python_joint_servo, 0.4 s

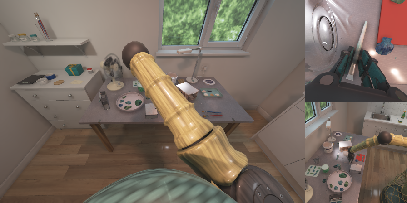R joints 111 -10 -34 90 43 -37 83, 775 -450 774, -5 -18 -98, -81 58 -6, 26. Torso joints 633. Base. Head -24 42. Camera 127 -34 1488, 68 -30 -67, -41 -91 0
arm.servo_j([1.944, -0.174, -0.591, 1.562, 0.747, -0.642, 1.453])
arm.gripper.move(0.026)
torso.move(0.633)
base.move(0.000, 0.000, 0.000)
head.move(-0.418, 0.732)

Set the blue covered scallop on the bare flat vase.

arm.servo_j([2.047, -0.112, -0.524, 1.654, 0.747, -0.611, 1.315])
